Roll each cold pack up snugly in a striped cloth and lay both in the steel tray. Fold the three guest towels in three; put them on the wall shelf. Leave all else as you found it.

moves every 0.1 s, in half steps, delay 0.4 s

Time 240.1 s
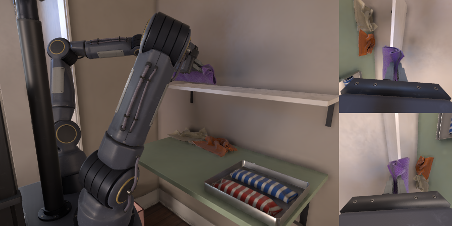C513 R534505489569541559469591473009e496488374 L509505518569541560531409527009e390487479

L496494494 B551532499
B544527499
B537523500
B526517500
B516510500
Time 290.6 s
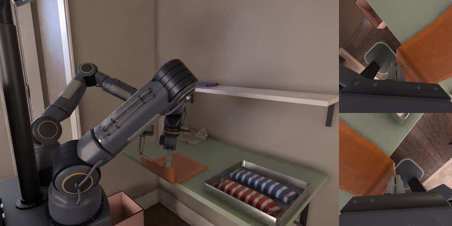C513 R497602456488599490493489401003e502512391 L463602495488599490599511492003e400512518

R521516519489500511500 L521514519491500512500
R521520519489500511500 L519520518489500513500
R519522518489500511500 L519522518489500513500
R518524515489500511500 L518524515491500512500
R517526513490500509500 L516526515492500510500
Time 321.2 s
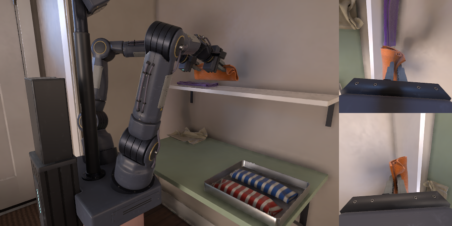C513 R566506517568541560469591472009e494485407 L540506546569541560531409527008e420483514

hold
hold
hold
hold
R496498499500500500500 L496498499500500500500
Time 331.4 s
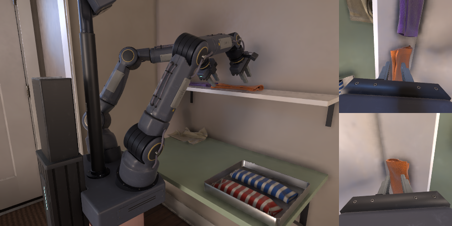C513 R593518517554570547448572454030e514489429 L561525543555569547553428545030e450493520

hold
hold
hold
hold
hold
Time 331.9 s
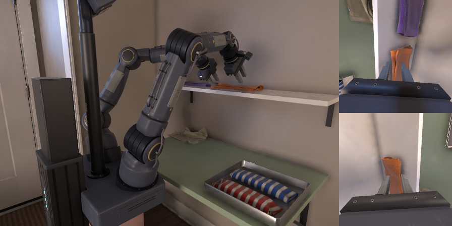C513 R586518513554570547447572454030e508487423 L561525543555570547553428545030e450493520

hold
R496498500
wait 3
R501496503
R507496505
R515496510503500499500
R524496516503502497500
R530496522
R534496523501500496500
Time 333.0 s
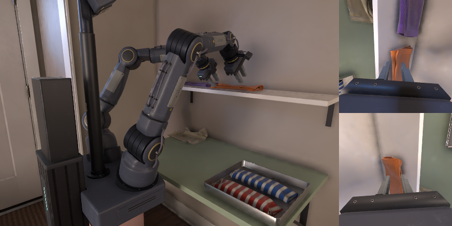C513 R587518514554570547448572454030e509487423 L560525543555569547553428545030e450493520

R536496522503500497500
R536496522504500495500
R536496522
R537496520501500496500
R537498520503500497500
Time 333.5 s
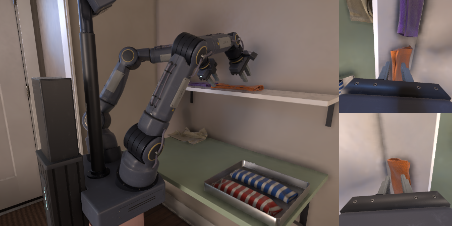C513 R595517518556568548449574456030e513489429 L561525543555569547553428545030e450493520

R537498520504500495500
R537502520
R538506519
R527510514
R510512508
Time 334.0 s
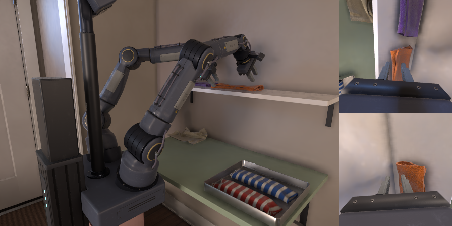C513 R605517524557565550451576458030e520493436 L561525543555569547553428545030e450493520

R501514503
R498518499
R498520499
R497518501
R497512501
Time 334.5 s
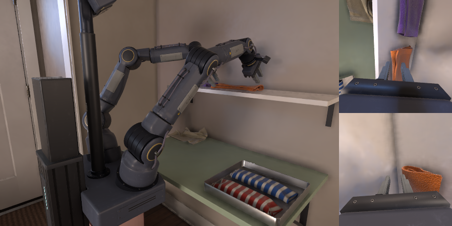C513 R612520528558564550451577458030e525498443 L561525543555569547553428545030e450493520

R496508499
hold
R498500499
hold
hold
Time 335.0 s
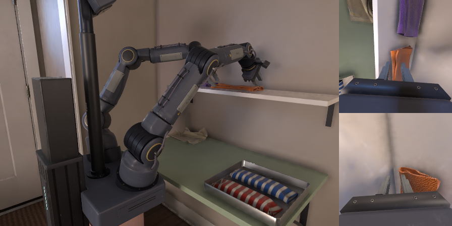C513 R613524528558564550452577458030e525498442 L561525543555569547553428545030e450493520

R496490499
R496480499
R492466499
R488460498499500502500
R479468492
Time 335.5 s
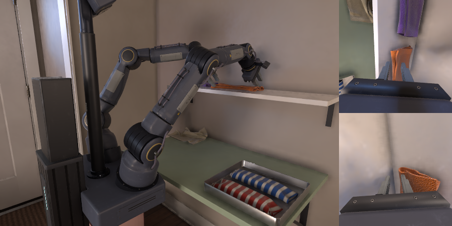C513 R613525528558564550451577458030e525498442 L560525543555569547553428545030e450493520

R473482488497500503500
R460492481497500503500
R452494475497500503500
R440494467497500503500
R433496462497500503500
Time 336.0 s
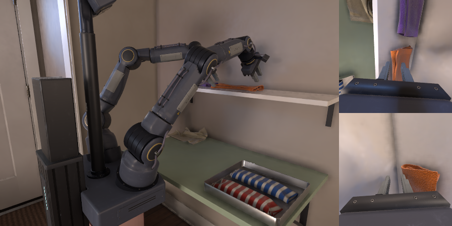C513 R610517527558565550451576458030e524498442 L561525543555569547553428545030e450493520

R431498463497500503500
R432498464497500503500
R449498472
R467498481
R484500492499500502500
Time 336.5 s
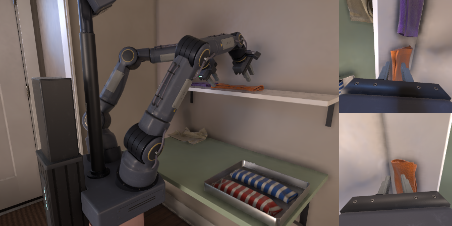C513 R596516519556568548449574456030e516491432 L560525543555569547553428545030e450493520

hold
hold
hold
R487498495498498499500 L486498497
R476500491 L474498495501502503500
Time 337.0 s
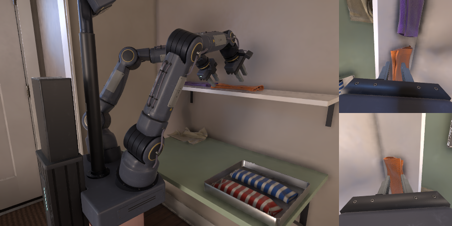C513 R587516514555569547447572455030e509487424 L560525543555569547553428545030e450493520

R455502483496496499500 L452498491503504503500
R438506477494494498503 L433498485502506505503
R424510474493492497500 L418498486504508506500
R417516475491492496504 L410498489503508508500
R425520484491490496500 L417500499503508508500
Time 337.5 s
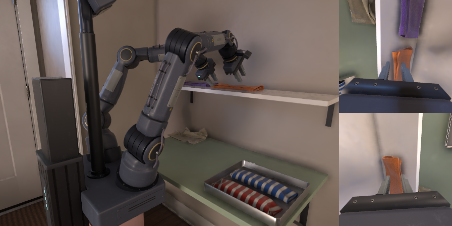C513 R584517513554570547448572454030e508487422 L557525543554570547554428544030e448491520

R437522498490490498500 L428502509503508510500
R448526513489490500500 L440506522502510511500
R455532522489490502500 L447510531501510513500
R458538527486488503500 L450520537499510515503
R456542531486488503503 L449528539497512514500
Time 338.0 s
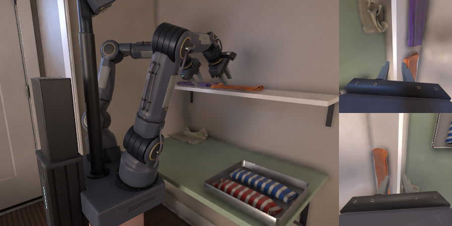C513 R566521507553571546454570445034e499485411 L537525541554571546561430538033e429485522

R456546532488490504500 L448538540497512514500
R454552536488488504500 L447548544499510515500
R454556536486488503500 L449554545500510513500
R454560538486488503500 L447560544500512513500
R453562540488488504500 L446564546499512515500
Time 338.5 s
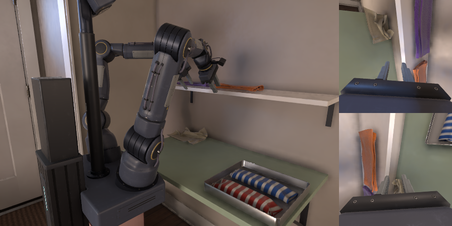C513 R554531514547577542459562433034e500485414 L524530549549577540572438531033e417484526

R455564539488488504500 L449568545499510515500
R455568539488488504500 L449572545497510514500
R455568539488490504503 L451572544497512514503
R456568537486490503500 L454572542499512515500
R459568536486488503500 L454572542500510513500
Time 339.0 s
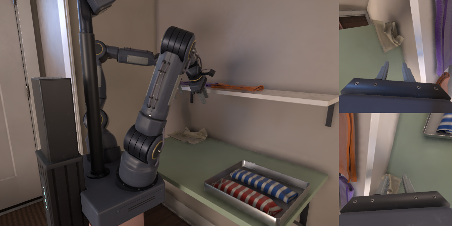C513 R543546524540584537465552422037e504485424 L510546562543583535582448524036e409484529

R461568535488488504500 L457568539500510513500
R463564535488488504500 L458564538499512515500
R466564534488490504500 L463562535497512514500
R468566535490490505500 L465562536495510513500
R473568537491488507500 L469560537493510512500
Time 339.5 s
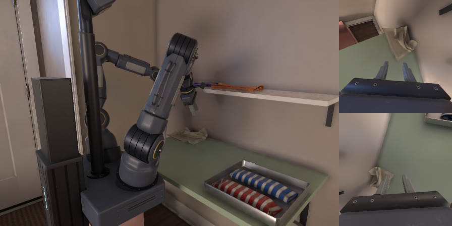C513 R532565534534589530472540413037e508488440 L498566574536589529590459516039e408486532

R477572543491488507500 L470562540492510514500
R483576549489490507500 L476564542492510514500
R487576553489490507500 L479562543492510514500
R494574551490490509500 L484560543492512514500
R501570549490490509500 L487558540492512514500
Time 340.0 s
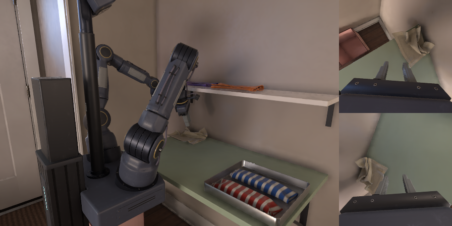C513 R524583544527593524479530407040e511495457 L489582584527594522595471508039e412488538

R508564546491488507500 L493556536492510514500
R513556539491490507500 L499550530493510512500
R518544532490492509500 L506542524493508512500
R521536529489494511500 L509538521493506512500
R526530527489494513500 L513532518491504512500
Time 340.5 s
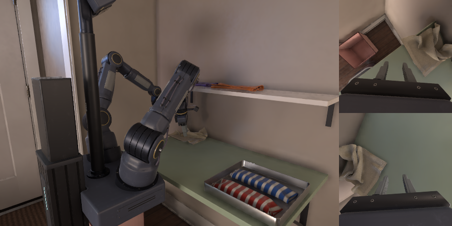C513 R522603558518597516486518403040e515509477 L485599595516598513599484500039e421496550

R528528528488496515500 L515530516492504510500
R529522526489498513500 L515524516493502508500
R526516521490498509500 L514518514495502509500
R520508516493498506500 L510510508495502507500
R512502509496498505500 L507506503
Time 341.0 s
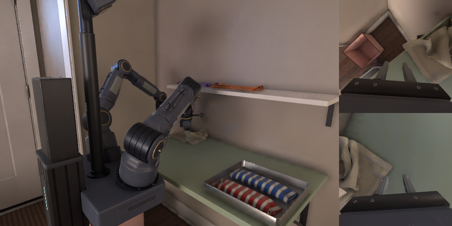C513 R528614567507600506492507401040e519527488 L487610602506600504600495495039e430506560

hold
hold
hold
hold
hold
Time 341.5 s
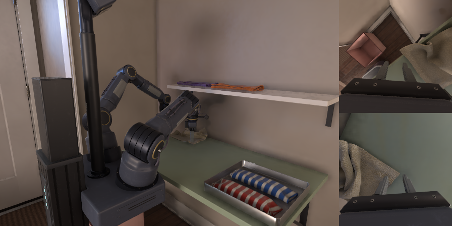C513 R533617572500600499493499400040e518543496 L490614605500600500600500493039e436513564

hold
R501500496
R502500494
hold
L501498496
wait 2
R501500496504500500500
